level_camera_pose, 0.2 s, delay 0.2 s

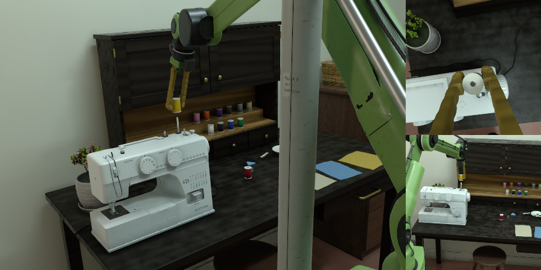R -103 288 1285, -22 94 27, 79 1 61, 27. Camera 649, -2 30 96, 100 5 0
R474572571478594527579501561027

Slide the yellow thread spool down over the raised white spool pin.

R474576571478594526579501561000
